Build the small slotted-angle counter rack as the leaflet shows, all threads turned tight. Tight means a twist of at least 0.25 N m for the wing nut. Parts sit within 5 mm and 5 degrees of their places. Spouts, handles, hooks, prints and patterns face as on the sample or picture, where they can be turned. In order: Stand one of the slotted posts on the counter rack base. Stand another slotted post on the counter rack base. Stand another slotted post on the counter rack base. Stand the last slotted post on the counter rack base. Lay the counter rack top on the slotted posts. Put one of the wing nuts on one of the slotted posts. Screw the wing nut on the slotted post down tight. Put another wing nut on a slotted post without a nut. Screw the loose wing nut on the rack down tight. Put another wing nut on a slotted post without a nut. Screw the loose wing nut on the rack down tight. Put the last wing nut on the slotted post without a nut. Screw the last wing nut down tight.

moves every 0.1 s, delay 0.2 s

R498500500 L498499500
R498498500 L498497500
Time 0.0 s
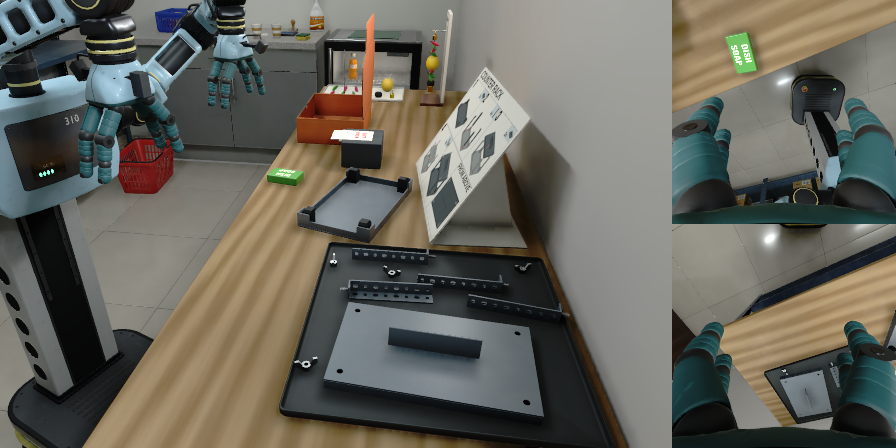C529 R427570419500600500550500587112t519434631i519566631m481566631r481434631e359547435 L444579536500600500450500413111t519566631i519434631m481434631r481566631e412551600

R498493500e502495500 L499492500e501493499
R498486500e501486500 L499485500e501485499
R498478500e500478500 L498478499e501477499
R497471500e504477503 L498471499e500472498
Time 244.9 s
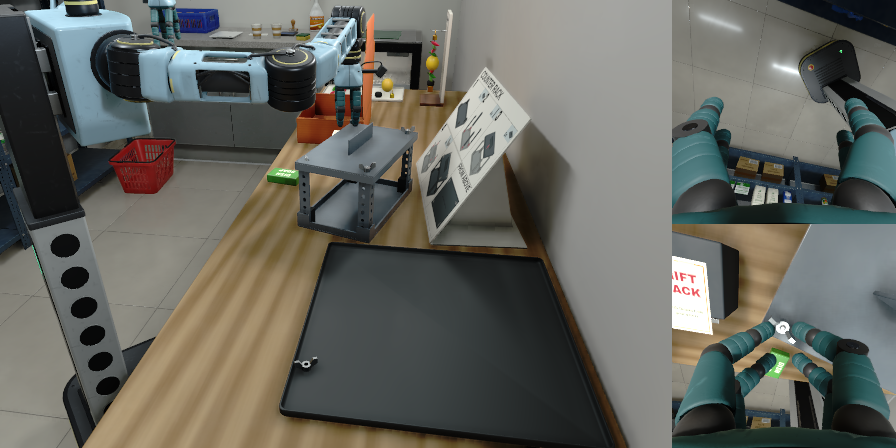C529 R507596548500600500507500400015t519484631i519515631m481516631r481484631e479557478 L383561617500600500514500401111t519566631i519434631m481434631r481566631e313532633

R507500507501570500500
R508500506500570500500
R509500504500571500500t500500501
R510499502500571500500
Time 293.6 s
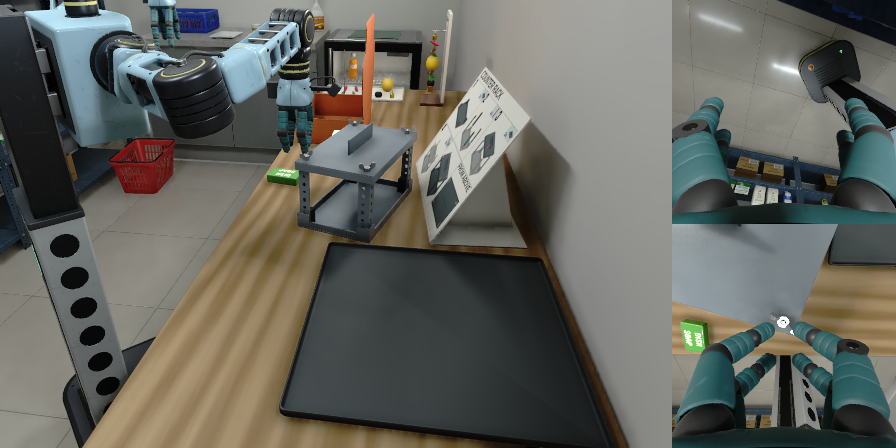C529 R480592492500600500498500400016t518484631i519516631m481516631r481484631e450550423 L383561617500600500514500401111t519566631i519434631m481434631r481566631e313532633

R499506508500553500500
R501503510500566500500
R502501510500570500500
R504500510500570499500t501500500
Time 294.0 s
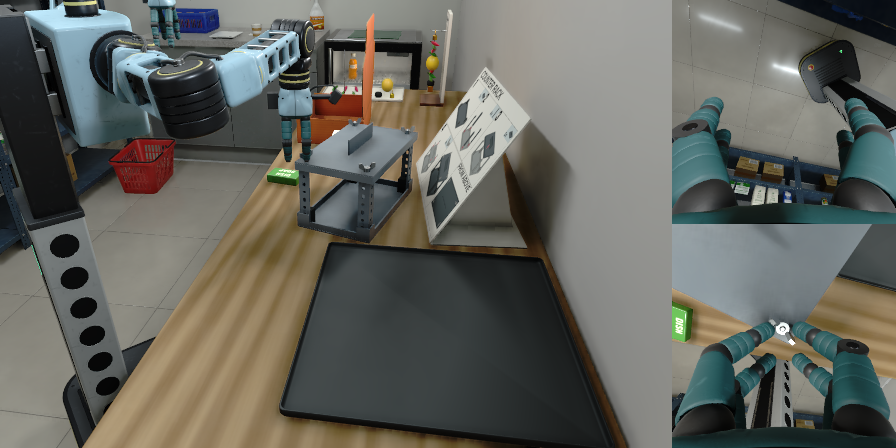C529 R480596492500600500508500400016t518484631i519516631m481516631r481484631e449550423 L383561616500600500514500401111t519566631i519434631m481434631r481566631e313532633

R507500508500571499500
R509499506500570499500
R510499504500571500500
R510499502500570500500t500501500
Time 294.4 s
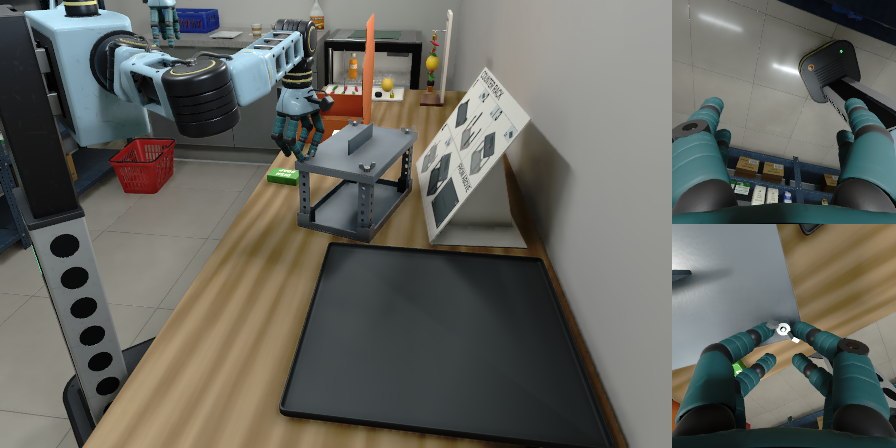C529 R481597496500600499426500433017t518484631i519516631m481516631r481484631e453551425 L383561617500600500514500401111t519566631i519434631m481434631r481566631e313532633

R510500499501571500500
R510500497500571499500i500499500
R509500495500571499500
R508499493500570499500
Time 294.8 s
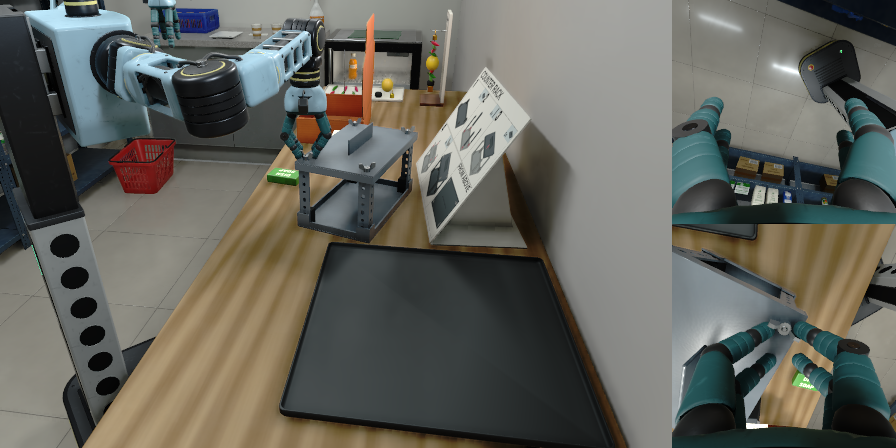C529 R485597497500600500400500509017t519484631i519517631m481516631r481484631e455551427 L383561617500600500514500401111t519566631i519434631m481434631r481566631e313532633

R507499491500570500500
R505500490500570500500i500498499
R503500489500571500500
R501499489500567499500
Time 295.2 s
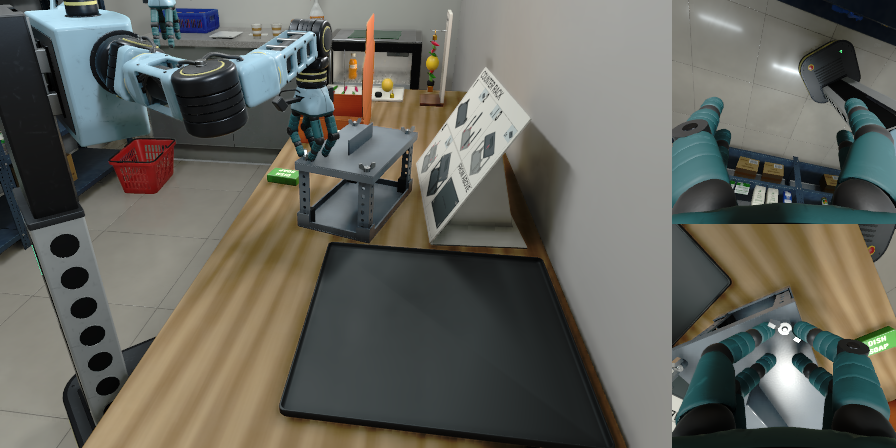C529 R488597495500600500439500580017t518484631i519517631m481516631r481484631e455551427 L383561617500600500514500401111t519566631i519434631m481434631r481566631e313532633

R500499492500548499500t501500500
hold
Ri500497499
Rt499500500
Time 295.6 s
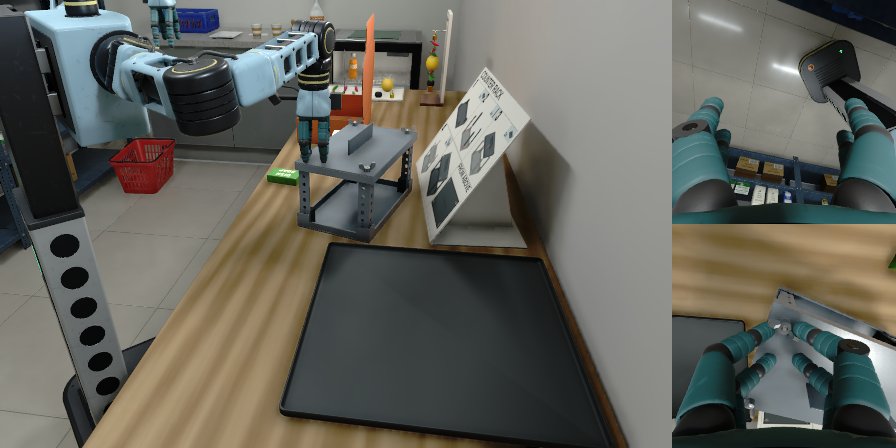C529 R489597491500600499511501599017t519484631i519517631m481516631r481484631e453550425 L383561617500600500514500401111t519566631i519434631m481434631r481566631e313532633

Rt499500500
hold
R499498501500488500500i500498500
R499496505500466500500
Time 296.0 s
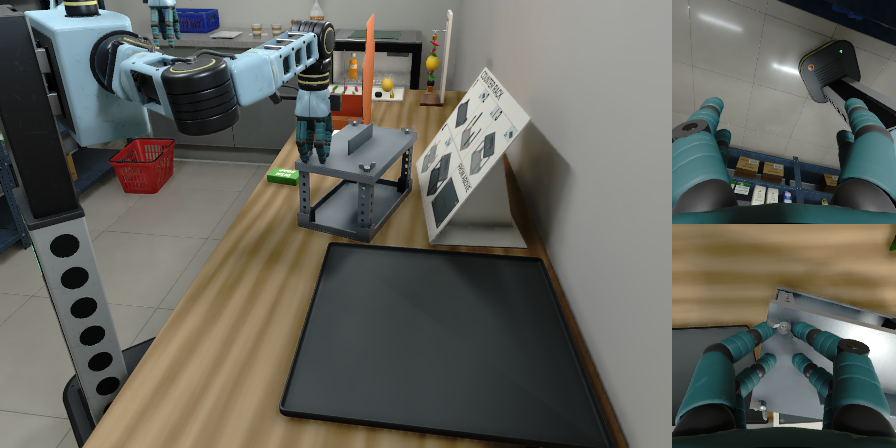C529 R489597491500600499518501598016t519484631i519516631m481516631r481484631e452550425 L383561617500600500514500401111t519566631i519434631m481434631r481566631e313532633

R498494508500445500500
R497492510500434501500i500499500
R494490510500431501500i500501500
R492489509500430500500
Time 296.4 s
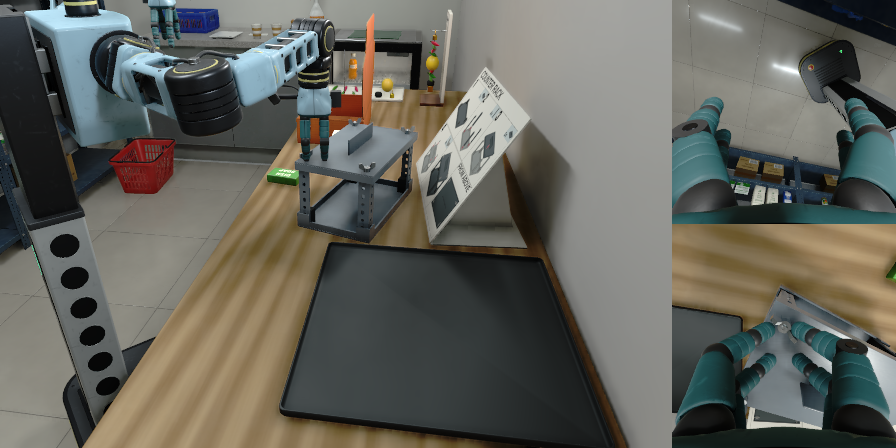C529 R489596493500600500487501599015t518484631i519515631m481516631r481484631e454550426 L383561616500600500514500401111t519566631i519434631m481434631r481566631e313532633

R491490507500430500500
R489493505500429500500i500501500
R488495503500429500500
R488498501500429500500
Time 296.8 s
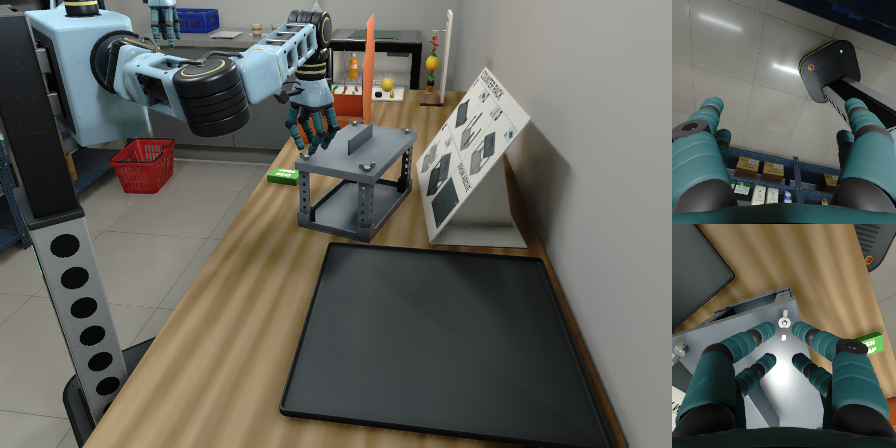C529 R488593496500600500425500566015t518484631i519515631m481516631r481484631e456551428 L383561617500600500514500401111t519566631i519434631m481434631r481566631e313532633

R488499498500430500500
R489499496500430500500
R489499494500430500500
R490499492500430500500
